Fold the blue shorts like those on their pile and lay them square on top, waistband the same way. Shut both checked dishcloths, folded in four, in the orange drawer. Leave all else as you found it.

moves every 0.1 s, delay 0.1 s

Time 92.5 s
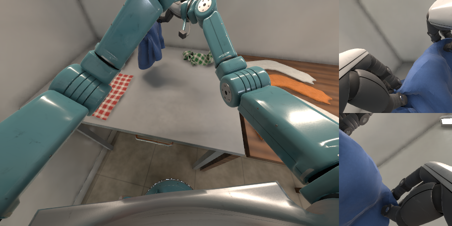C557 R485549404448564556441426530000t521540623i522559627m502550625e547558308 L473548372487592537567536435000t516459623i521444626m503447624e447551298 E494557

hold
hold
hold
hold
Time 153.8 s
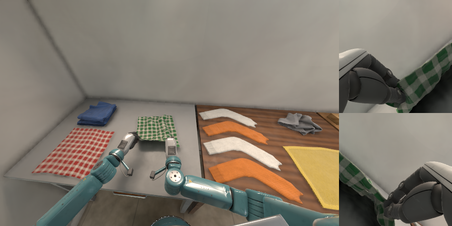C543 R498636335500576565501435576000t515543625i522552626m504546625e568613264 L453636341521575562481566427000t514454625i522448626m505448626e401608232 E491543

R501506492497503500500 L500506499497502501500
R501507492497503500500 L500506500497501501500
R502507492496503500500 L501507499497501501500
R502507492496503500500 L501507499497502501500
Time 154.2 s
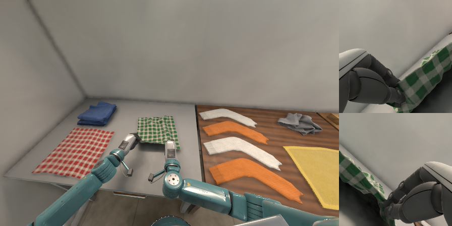C543 R498639331503579562504438579000t515543625i522552626m504546625e566614261 L454638341521578559478562425000t514454625i522448626m505448626e399606234 E491543

R501507492496503500500 L500507499497502501500
R501506492497503500500 L499506499497501501500
R501505493497503500500 L499505499497501501500
R502505494 L500504500497501501500
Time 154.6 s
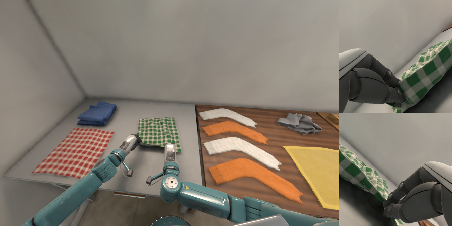C543 R498641328504581558507442581000t515543625i522552626m504546625e564615259 L454641340521581555476559423000t514454625i522448626m505448626e398605236 E491543

L500503500
R502502499499501499500
hold
hold
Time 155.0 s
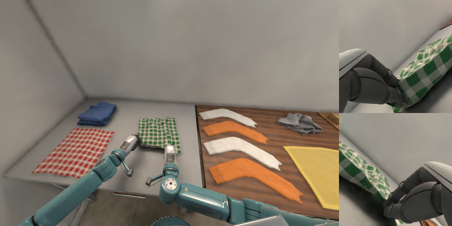C543 R498642327505582557508443582000t515543625i522552626m504546625e564615258 L454642340521582554475558422000t514454625i522448626m505447626e397604237 E491543

hold
B497501500
B486504500
B471508500
B457511500
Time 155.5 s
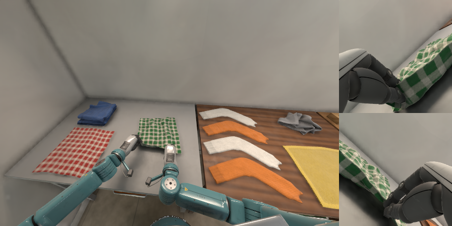C543 R498642327505582557508443582000t515543625i522552626m504546625e564615255 L454642340521582553475557422000t514454625i522448626m505447626e397604234 E491543

B451512500
B454512500
B463510500
L498501502 B477506500
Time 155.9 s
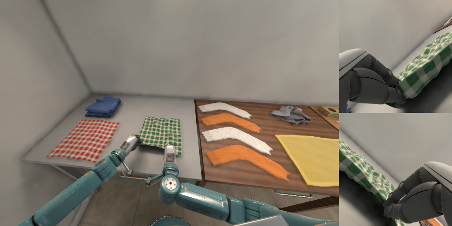C543 R498641328505582557508443581000t515543625i522552626m504546625e564615257 L454642340521582554475558422000t514454625i522448626m505447626e397604236 E491543

hold
hold
hold
hold
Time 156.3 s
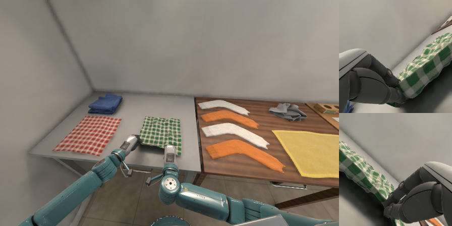C543 R498642327505582557508443582000t515543625i522552626m504546625e564615258 L454642340521582554475557422000t514454625i522448626m505447626e397604236 E491543

hold
hold
hold
R500500500500500500500 L500500500 E502505
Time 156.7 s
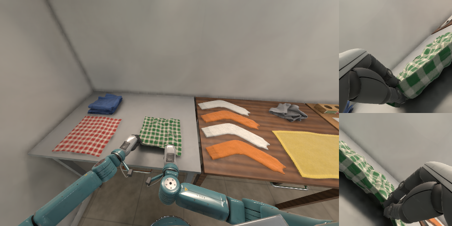C543 R498642327505582557508443582000t515543625i522552626m504546625e564615258 L454642340521582554475557422000t514454625i522448626m505447626e397604237 E491543

E511521
E520540
E524548
E518536
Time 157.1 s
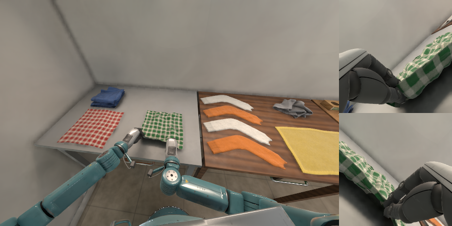C549 R502639328508582557512443581000t515543625i522552626m504546625e565613256 L460640343523582553471558423000t514454625i522448626m505448626e398602243 E494549

hold
hold
hold
hold
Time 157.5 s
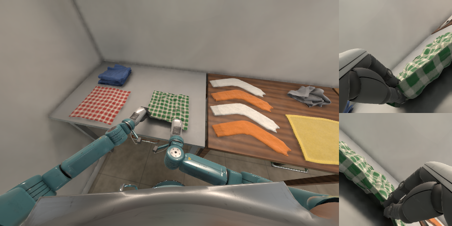C554 R507638329511582556516443580000t515543625i522552626m504546625e566612254 L466638346526582551467558425000t514454625i522448626m505448626e398601249 E497554

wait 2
Rt505538479 Lt507461478i496526486
Rt503525488i498485492m501498497 Lt505475488i498515492m500507495
Rt501498498i499506499m500516501 Lt502503498i500493500m499490499
Rt500477500i500520500m500530503 Lt501524500i499479501m499477501
Rt499472500i498521500m500526501 Lt501525500i497478500m499480499
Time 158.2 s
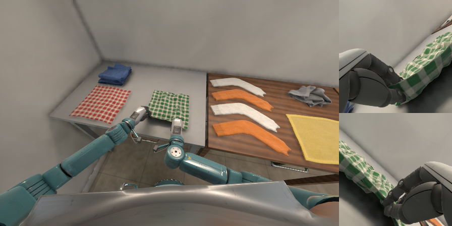C555 R507638329511582556516443580000t515544623i523555625m504553625e566612254 L466638346526582551467557425000t515454624i525446626m504442626e398601249 E497554

Rt500474500i498520499m501517499 Lt500528500i498480499m500485499
Rt500489500i499508500 Lt500513500i498492499m500495499
Rt500498500m500501500 Lm500499500
Lt500501500
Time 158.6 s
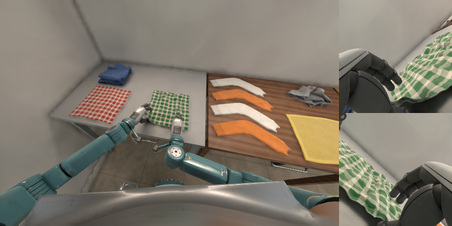C555 R507638329511582556516443580043t515518624i521576626m504576625e566612254 L466638346526582551467557425042t515482624i521424626m504425625e398601249 E497554

Ri500499500
hold
L500500500
R500499500 L500499500
L500499499
R500498499 L500499498
R499499498 L499499496
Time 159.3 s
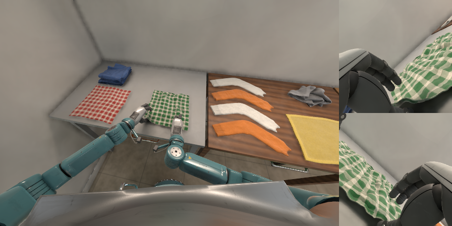C555 R507637329511582556516443580042t515518624i521575626m504575626e566612254 L466638346526582551467557425042t515482624i521424626m504425625e398601249 E497554

R499499496 L498499495
R499498495 L498500493
R499497495 L498500490
R500497494 L497500488
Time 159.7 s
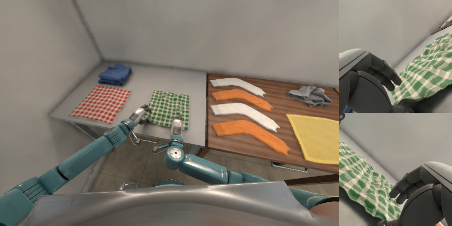C555 R507637327511582556516443580042t515518624i521575626m504575626e566612253 L465638343526582551468557425042t515482624i521424626m504425625e397601246 E497554

R500496492 L496499487
R501494491 L495498487
R502492492 L495495487
R504490494 L495491488
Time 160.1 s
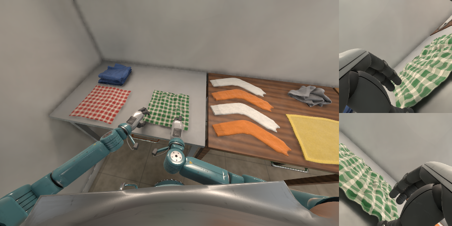C555 R507634324511582556516443580042t515518624i521575626m504575626e567612251 L463636337526582551467557425042t515482624i521424626m504425625e394600241 E497554

R505488496 L496487491
R505489500498500500500 L497487499498499501500
R506491505496500501500 L500489505496499502500
R507491509494499501500 L501490508495498503500
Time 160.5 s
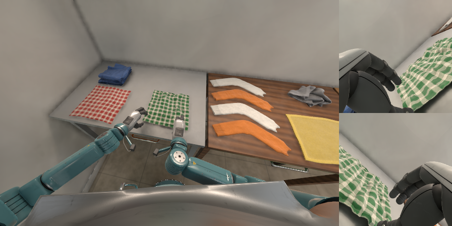C555 R510630323511584554516445582042t515518624i521575626m504575626e569612251 L462631336524583549467555423042t515482624i521424626m504425625e390597243 E497554

R507490510493499501500 L500489509494498504500
R508489512492499501500e504496513 L500487510492498504500
R509489513492499501500e504495515 L500487512492497504500
R510489515491499502500 L501487514491497504500
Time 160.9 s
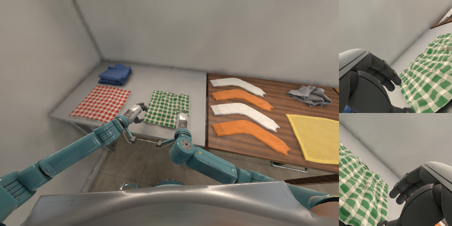C555 R513626328508589544516455588042t515518624i521575626m504575626e571611256 L461627340518589541468545417042t515482624i521424626m504425625e389592253 E497554

R510490516491499502500 L502487515491497505500
R510491517491499502500 L501489517491497505500e505488530
R510492519491500502500 L502491518491497504500
R509494520491500501500 L502493520492498503500
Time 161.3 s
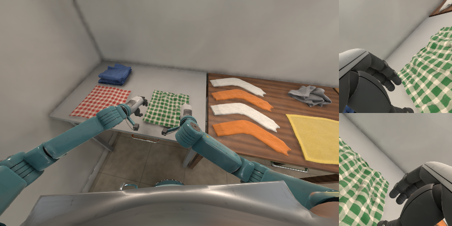C555 R517622335505595532516468593042t515518624i521575626m504575626e571608262 L462622346510595530469531410042t515482624i521424626m504425625e391588265 E497554

R508495521491499501500 L502495521492498502500
R508497522492499502500 L503497522492497502500
R508498522492500502500 L504498523492497502500
R508500521492500501500 L504499523493498502500
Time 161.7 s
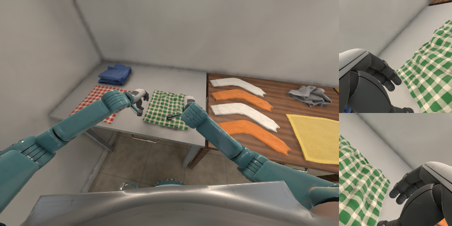C555 R520621343503598519516480597042t515518624i521575626m504575626e570605269 L463621355506598518471519406042t515482624i521424626m504425625e398584275 E497554

R507500521493499501500 L503500522493498502500
R506501520493499501500 L502501520494498502500
R505501518494500501500 L503501518495498502500
R505501516495500501500 L502501516495498502500
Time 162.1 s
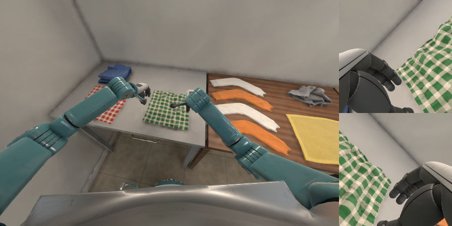C555 R523621350502599510515490598042t515518624i521575626m504575626e569603274 L464621362503599510473510404042t515482624i521424626m504425625e403582282 E497554

R504501513496500501500e500492512 L502501514496499502500
R503500508 L501500509498499501500
R501500502499500500500
R500500500
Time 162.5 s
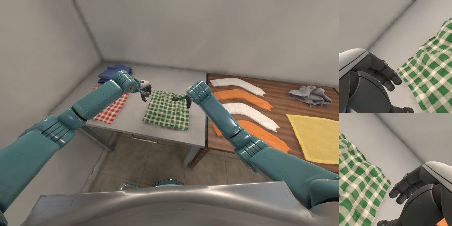C555 R524621355501600505515495599042t515518624i521575626m504575626e569600279 L465621367501600505475505403042t515482624i521424626m504425625e409580287 E497554

hold
L500501500
R500504500 L501505501
R500509501500501500500 L502509501499500500500
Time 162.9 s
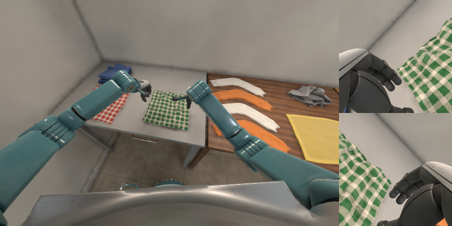C555 R524622355501600505515495599042t515518624i521575626m504575626e569600279 L465622367501600505475505403042t515482624i521424626m504425625e409580287 E497554

R500513502499502500500 L504512502
R499515503499502500500 L505514503499500500500
R499517502499502500500 L504517504
R498517502499502501500 L504518504499499501500
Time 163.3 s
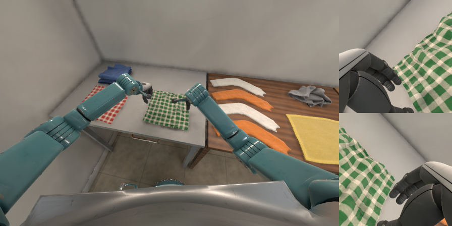C555 R524628356501600503518496598042t515518624i521575626m504575626e567601278 L466628368501600503475504403042t515482624i521424626m504425625e412582287 E497554

R498518502498503501500 L505518503498499501500
R499518502e500498502 L505518503
R500517502499502500500e505496505 L504517503499500500500
R500515503499502500500e503497504 L503516503499500500500
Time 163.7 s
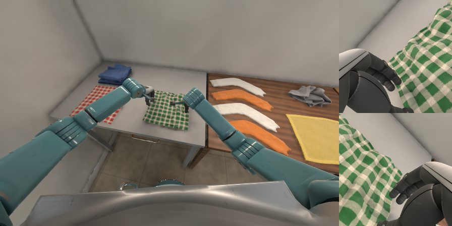C555 R523636356500600501521499598042t515518624i521575626m504575626e567601278 L468636370500600501476501403042t515482624i521424626m504425625e417583288 E497554

R499513502499502500500 L503513503499500500500
R499510502 L502510503
R499507501500501500500 L502506501
hold
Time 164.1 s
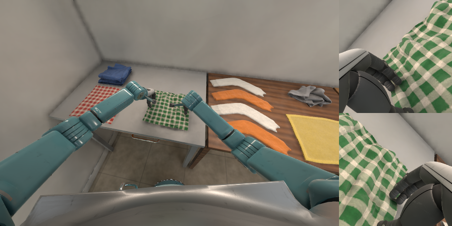C555 R523640357500600500524500597042t515518624i521575626m504575626e566601279 L469640371500600500476500403042t515482624i521424626m504425625e420584288 E497554

hold
hold
R501502500 L500502501
R501504500 L500504501
R500505500 L500505500
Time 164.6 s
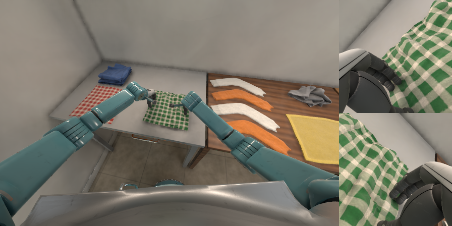C555 R523641357500600500524500597042t515518624i521575626m504575626e566601278 L469641371500600500476500403042t515482624i521424626m504425625e421584288 E497554

R499505500 L500505499
hold
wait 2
Rt500502500i500497500m500497500 L500502500t500498500i500503500m500503500
Rt500505500i500495500m500495500 Lt500495500i500506500m500505500
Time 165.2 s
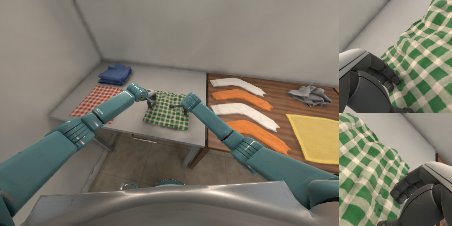C555 R523642357500600501524499597041t515518624i521575626m504574625e566601278 L469642371500600501476501403042t515482624i521425626m504425625e421584288 E497554

Ri500494500m500495500
Ri500494500m500495500 Li500506500m500505500
Rt500504500i500494500m500495500 Lt500496500i500506500m500505500
Rt500504500i500494500m500495500 Li500506500m500505500
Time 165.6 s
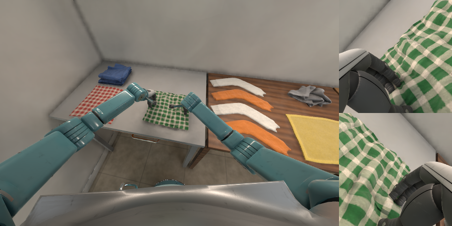C555 R523642357500600501524499597031t515522624i521568626m504568625e566601278 L469642371500600501476501403031t515478624i521432626m504431625e421584288 E497554

Rt500504500i500494500m500495500 Lt500496500i500506500m500505500
Rt500505500i500494500m500495500 Lt500496500i500506500m500505500
R501502499499500500500t500505500i500494500m500495500 Lt500496500i500506500m500505500
Rt500505500i500494500m500495500 Lt500496500i500507500m500505500
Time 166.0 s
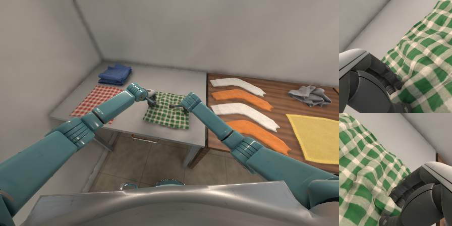C555 R523642357500600501524499597020t515527624i521561626m504562625e566601278 L469642371500600501476501403021t515474624i521438626m504438625e421584288 E497554

Rt500505500i500493500m500495500 Lt500495500i500507499m500505500
Rt500505500i500493500m500495500 Lt500495500i500507499m500505500
Rt500505500i500493499m500495500 Lt500495500i500506500m500505500
Rt500505500i500492499m500495500 Lt500495500i500505500m500505500
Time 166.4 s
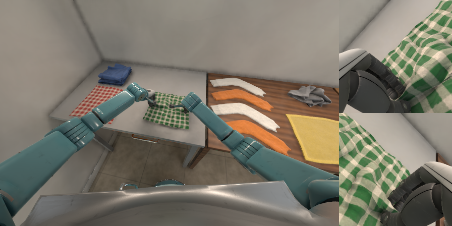C555 R523642357500600500524500597007t515533625i521554626m504556625e566601278 L469642371500600500476501403009t515469625i521446625m504444625e421584288 E497554

Rt500505500i500493499m500495500 Lt500495500i500505500m500505500
R500502500t500505500m500495500 Lt500494500i500506499m500505500
Rt500506500m500495500 Lt500494500m500505500
Rt500503499m500499499 Lt500494500m500505500
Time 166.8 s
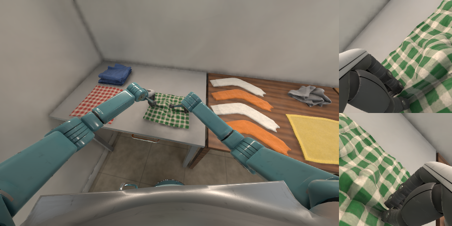C555 R523642357500600500524500597000t515535625i522549625m504551626e566601279 L469642371500600500476501403001t515466625i521451625m504449626e421584288 E497554

Rt502518494i498488495m501494497 Lt500490497i499506498m500503498
Rt504532486i497480490m501489494 Lt502475490i498516492m501508495
Rt506542478i496474485m501486492 Lt504462481i496524487m501513492
Lt505459478i496527484m501514492
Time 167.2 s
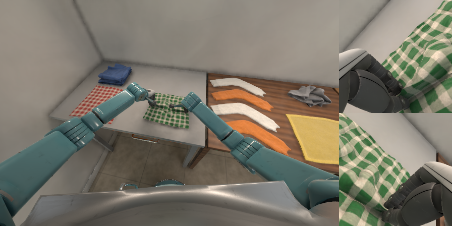C555 R523642357500600500524500597000t515536625i521549625m504549625e566601279 L469642371500600500476501403000t515464625i521451625m505451625e421584288 E497554

Li497527485
hold
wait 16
R501498500 L499498500
R501493500 L499494500
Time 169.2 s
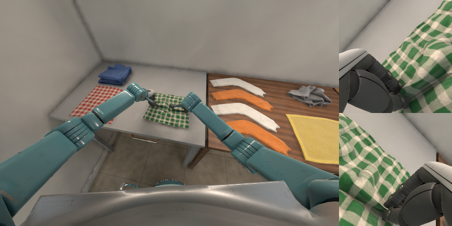C555 R523642357500600500524500597000t515536625i521549625m505549625e566601278 L469642371500600500476501403000t515464625i521451625m506451625e421584288 E497554

R500488501 L499488500e495494503
R500485500 L500484500e494492505
R500483500 L500483500
R500483500 L500484500
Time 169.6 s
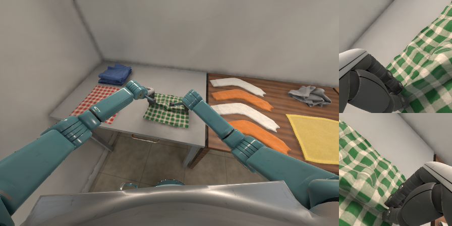C555 R523637357500600500524500597000t515536625i521549625m505549625e566600280 L469637371500600500476500403000t515464625i521451625m506451625e418582289 E497554

R500483500 L500483501
R500484500 L499484500499499500500
R501486500 L500486500
R500489500 L500489500
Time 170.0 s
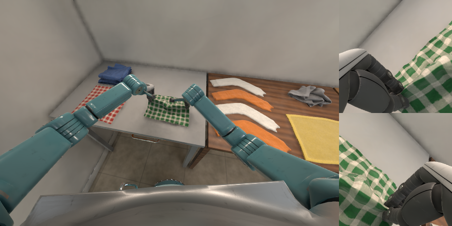C555 R523630357500600500524500597000t515536625i521549625m505549625e566599281 L469630371500600500477500403000t515464625i521451625m506451625e417580290 E497554

R500494500 L500494500
hold
hold
hold
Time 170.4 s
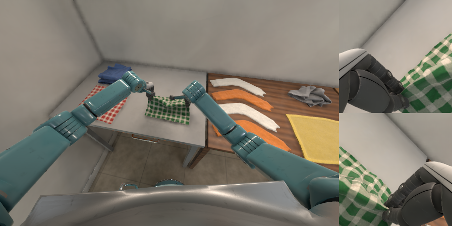C555 R523627357500600500524500597000t515536625i521549625m505549625e566598282 L469627371500600500477500403000t515464625i521451625m506451625e417579291 E497554

R501496500 L500496500
R501491499501500500500 L500491500501500500500
R502487499502499500500 L500487500502500500500
R502486500 L500485499
R503484500502499500500 L501484499502500500500
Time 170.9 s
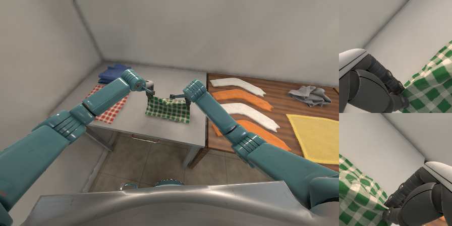C555 R524623357500600502523498597000t515536625i521549625m505549625e567598282 L469623371500600501477501403000t515464625i521451625m506451625e415578291 E497554

R503482500e506495505 L501483499502500499500
R505481499502500499500 L503482498502500499500
R507480499502500499500 L504481498502500499500
R509481499503499499500 L507481497503500500500
